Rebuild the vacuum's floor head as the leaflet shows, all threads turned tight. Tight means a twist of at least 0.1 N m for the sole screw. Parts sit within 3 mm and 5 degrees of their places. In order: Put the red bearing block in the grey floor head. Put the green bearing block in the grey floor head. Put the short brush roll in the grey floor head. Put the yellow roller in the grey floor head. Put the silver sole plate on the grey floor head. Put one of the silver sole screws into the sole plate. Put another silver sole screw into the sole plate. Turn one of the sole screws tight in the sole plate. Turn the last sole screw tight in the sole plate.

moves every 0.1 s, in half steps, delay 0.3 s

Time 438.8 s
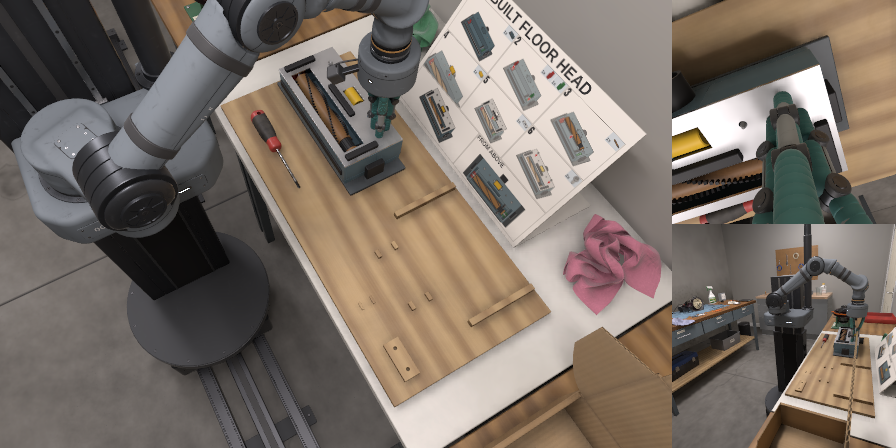C564 R520698401500600500572500430010e477601370

R500498502500620500500
R500498502500620498500
R500496502500620498500
R500496502500620500500
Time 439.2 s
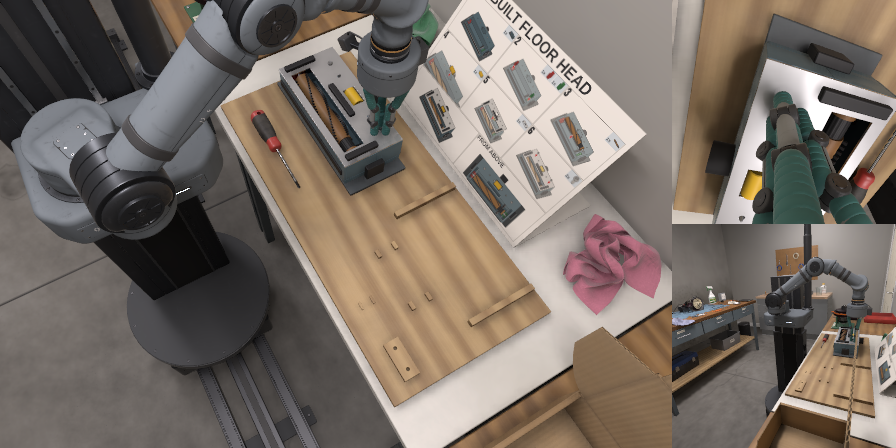C564 R520698401500600499491499400010e476602370

R500496502500620500500
R500496502500620498500
R500496502500620498500e496512496
R500496502500620500500
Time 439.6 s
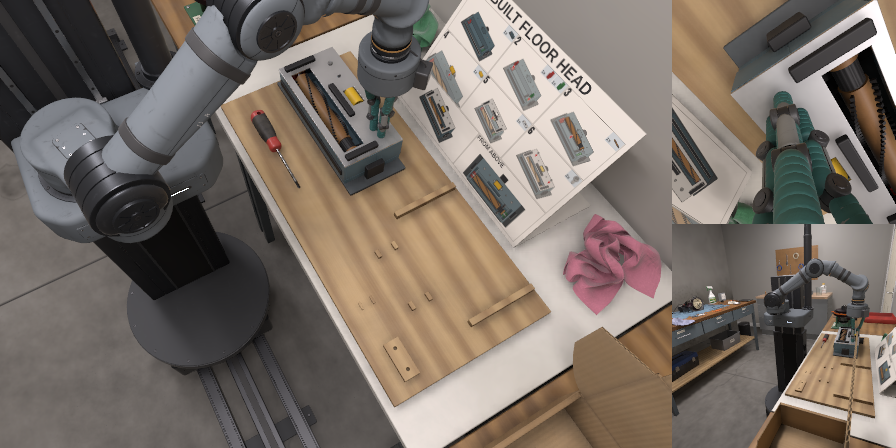C564 R520698401500600499423499436010e476603369

R500496502500620500500
R500496502500620498500
R500496502500610498510
R500496502500568500509
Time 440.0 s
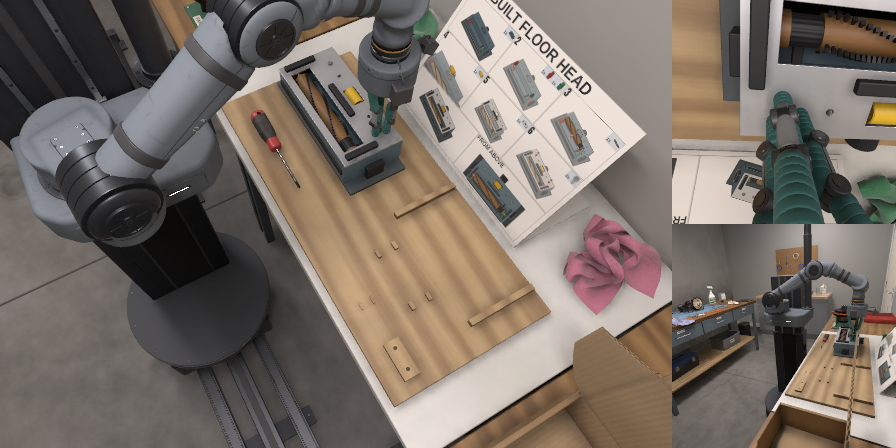C564 R520698401499600500402499521010e476605369

R500498502500524502500
hold
hold
hold
